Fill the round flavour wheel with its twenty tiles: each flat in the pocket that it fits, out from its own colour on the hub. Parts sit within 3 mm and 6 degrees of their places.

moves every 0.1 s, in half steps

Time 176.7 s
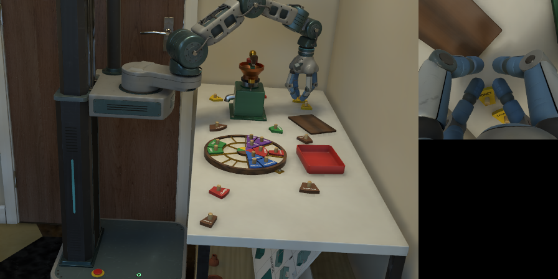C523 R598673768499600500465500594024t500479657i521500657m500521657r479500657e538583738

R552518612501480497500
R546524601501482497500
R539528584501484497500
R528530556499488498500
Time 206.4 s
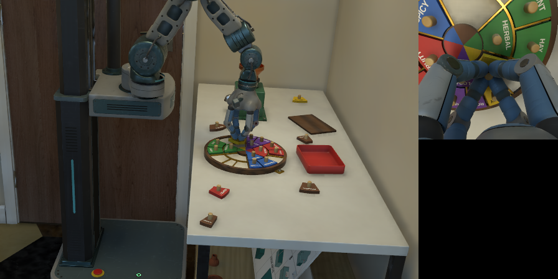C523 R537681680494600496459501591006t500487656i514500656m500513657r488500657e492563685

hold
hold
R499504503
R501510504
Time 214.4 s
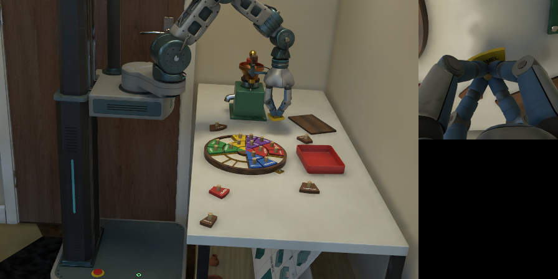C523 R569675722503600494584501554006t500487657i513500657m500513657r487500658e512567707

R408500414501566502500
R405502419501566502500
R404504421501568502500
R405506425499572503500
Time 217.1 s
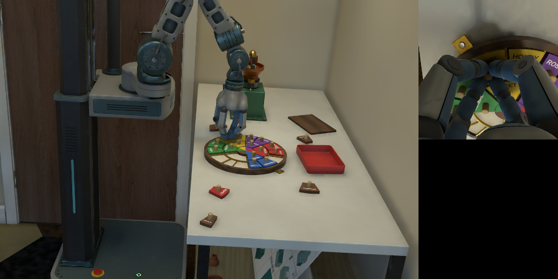C523 R527685689495600495584502446010t500486658i514500658m500515658r485500658e491560690

R500500500t500495499i505500499m500505499r495500499
R500496500t500493499i508500499m500507499r492500499
R500482500t500495500i507500500m500505500r494500499
R499466504i504500501r497500500
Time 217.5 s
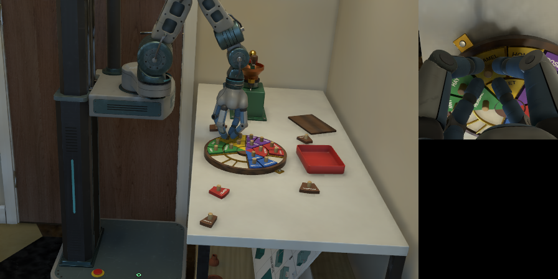C523 R527683689495600495584502446022t500479657i521500657m500521657r479500657e490559690

R495450518500502500500
R490444537501502497500
R481454567503504497500i499500500e442492503
R475472594503506497500e457496509
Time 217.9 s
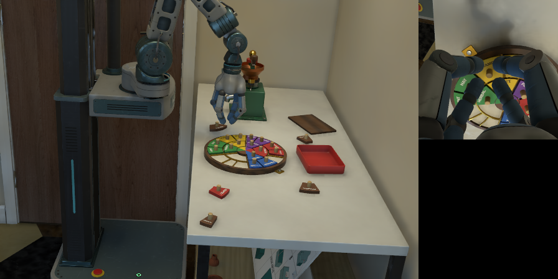C523 R525673699497600496583501444023t500479657i521500658m500521657r478500658e479556690

R469494610505508496500e479502519
R473512615505508496500e496506528
R475530596505506496500
R480542569503504497500
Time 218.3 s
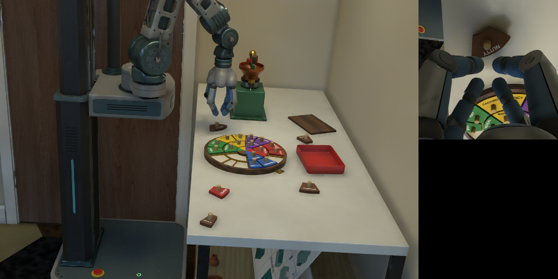C523 R519676720500600499580499440023t500479657i521500658m500521657r478500658e477557696

R489544539504502499500
R497538518
R499526504
R500518500
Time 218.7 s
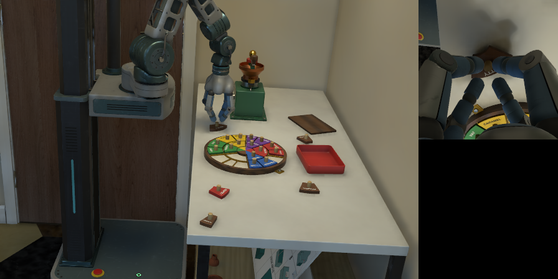C523 R519683724500600500579500439023t500479657i521500658m500521657r478500658e483559701

R500508500
hold
R500500500500502500500
hold
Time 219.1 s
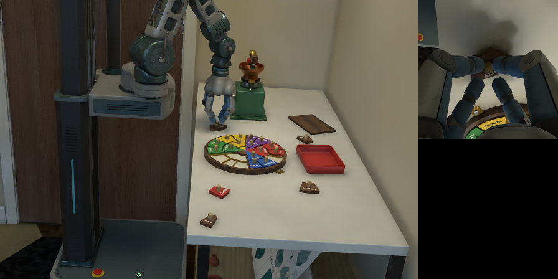C523 R518684724500600500579500439023t500479657i521500658m500521657r478500658e484559701

hold
R500512500t500505500i495500500m500495500r505500500
R500524500
R499524498t500505500i495500500m500495500r505500500
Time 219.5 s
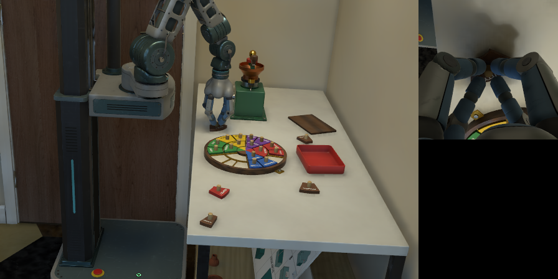C523 R518686724500600500579500439016t500482657i518500658m500518657r482500658e486560703

R500516500t500505500i494500500m500495500r505500500
R500508500t500505500i495500500m500495500r505500500
Rt500505500i494500500m500495500r505500500
Rt500502499i496500498m500496498r504500498
Rt500507496i489500494m500489494r511500494
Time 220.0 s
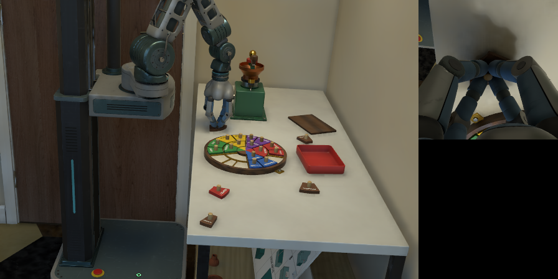C523 R518688724500600500579500439009t500486659i513500659m500514659r485500659e488561704

R501490497t500511493i483500489m500483489r518500489
R502474493500502500500t500512493i482500489m500482489r518500489
R505454475500512500500
R510442453500526500500t500511494i483500490
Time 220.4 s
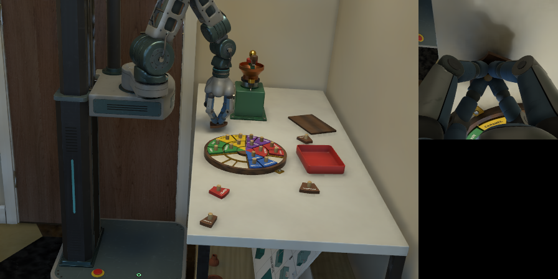C523 R519683722500600500577500436006t500488657i512500657m500513657r486500657e484559700

R520446423500542500500
R527460399500556500500
R530476388500562500500
R531486384500564500500
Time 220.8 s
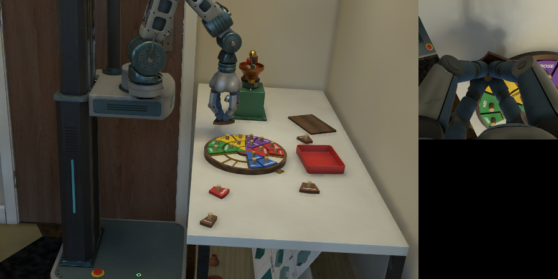C523 R524674703500600501549500413006t500488657i512500657m500513657r486500657e476557690

R530494382498564501500
R530500382498564501500
R531504384498564501500e518518463
R529508386500562500500
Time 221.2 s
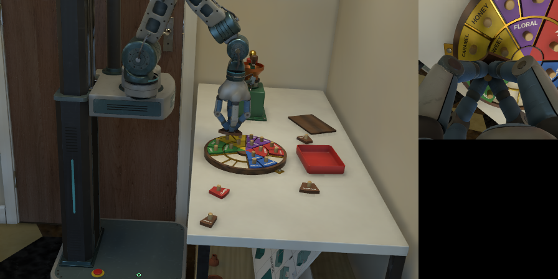C523 R530674678500600500504500400006t500488657i512500657m500513657r486500657e478559683

R525516398499556498500
R522524416497546499500
R516528445497532499500
R509528468497518499500
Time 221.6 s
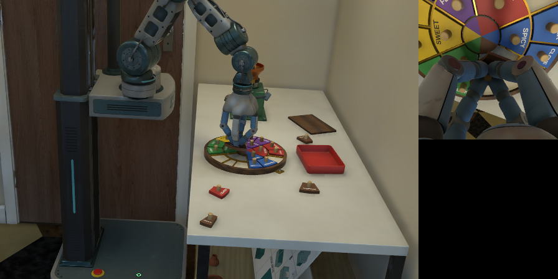C523 R534678661500600500473500404006t500488657i512500657m500513657r486500657e484563675

R504524486
R503518497500502500500
R500508500500500500500
hold
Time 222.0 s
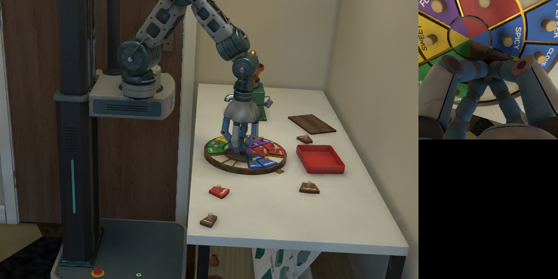C523 R535682658500600500467500405006t500488657i512500657m500513657r486500657e487565674

hold
R501500502
hold
hold
R500504500500502500500
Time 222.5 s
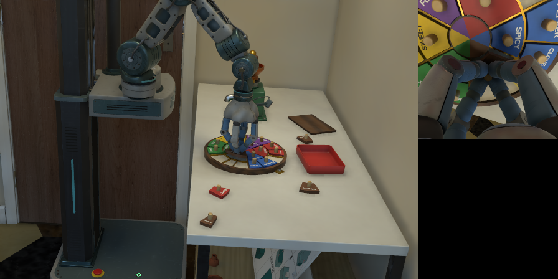C523 R535682659500600500468500405006t500488657i512500657m500513657r486500657e487565674

R503510501498504501500
R503514501498504501500
R501514502
R500510500
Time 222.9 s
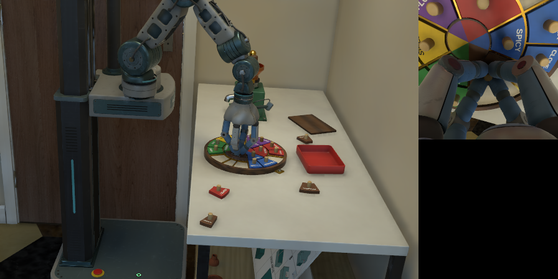C523 R535684659500600499466499406006t500488657i512500657m500513657r486500657e489566674

R500508500
hold
R500502500
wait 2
Rt500505497i491500495m500491495r509500495
R500500500t500501500i501500500m500501500r501500500
Rt500498500i502500500m500502500r498500500
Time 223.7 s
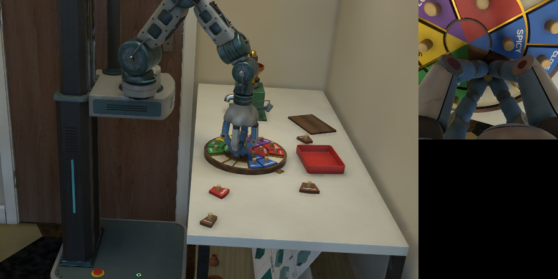C523 R535685659500600499466499406009t500487657i513500657m500515658r485500657e490566674

Rt500496500i504500500m500504500r496500500
R500498500t500493500i507500500m500506500r493500500
R500494500t500492500i508500500m500506500r492500500
R499482496t500496500m500504500r496500500
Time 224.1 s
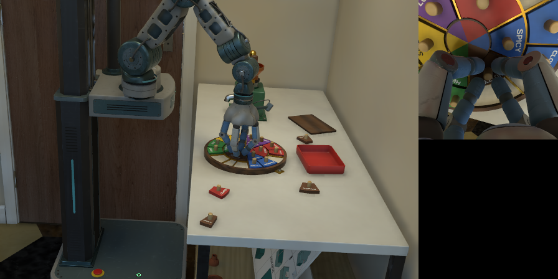C523 R535685659500600499466499406020t500480657i519500657m500520657r480500657e489566674

R496468489i502500500r499500500
R492452463r501500500
R485446433500502500500
R480456403
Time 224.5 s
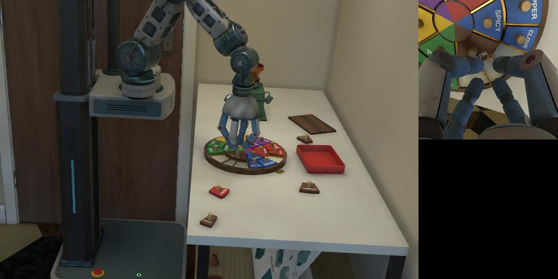C523 R533675649500600499465499406023t500479657i521500657m500521657r479500657e483563672

R476470384e471514455
R473484374500502500500e481520447
R471490373
R473496372500502500500
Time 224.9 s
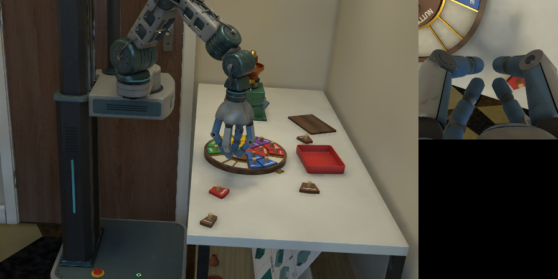C523 R528672626500600500464500407023t500479657i521500657m500521657r479500657e479566662

R473500372
R471502373500502500500
R472504377
R475508380498502501500e501554437
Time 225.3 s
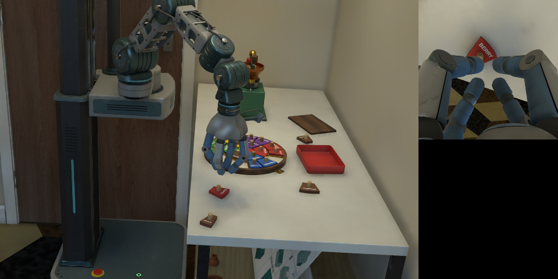C523 R521672597500600501463501407023t500479657i521500657m500521657r479500657e480574649

R473510381
R474516384
R479520391499502498500
R484526409
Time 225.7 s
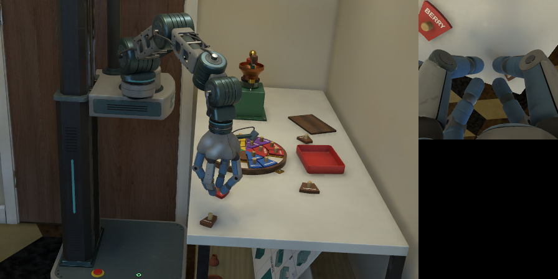C523 R516676574500600501462501408023t500479657i521500657m500521657r479500657e481588635

R486530427
R491532452
R495532472
R500524487
